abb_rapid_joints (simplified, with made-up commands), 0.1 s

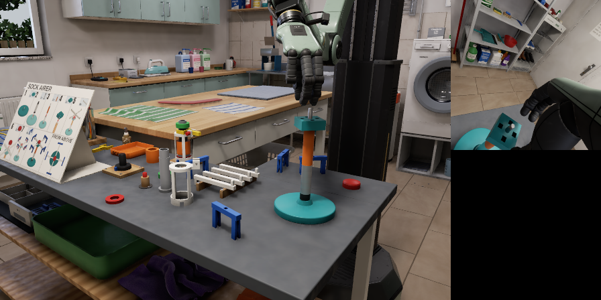R joints -13 33 87 21 -88 -32, 698 231 288, 1 0 -100, 65 76 1, 57, tips 20 18 149, 31 94 150, 8 94 150, -14 49 80. Torso joints 787. Base. Camera 1409 692 402, -67 -68 -28, -71 70 0
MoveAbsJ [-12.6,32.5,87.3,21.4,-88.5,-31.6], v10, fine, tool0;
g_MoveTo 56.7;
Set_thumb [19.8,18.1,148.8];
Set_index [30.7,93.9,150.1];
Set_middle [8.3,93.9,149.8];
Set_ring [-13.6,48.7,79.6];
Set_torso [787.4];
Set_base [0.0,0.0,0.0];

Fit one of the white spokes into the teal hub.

MoveAbsJ [-8.7,31.4,87.7,20.6,-87.2,-30.5], v300, fine, tool0;
g_MoveTo 37.1;
Set_thumb [19.8,29.1,148.8];
Set_index [30.7,82.9,150.1];
Set_middle [8.3,82.9,149.8];
Set_ring [-13.5,48.7,79.7];
Set_base [0.1,0.0,0.0];
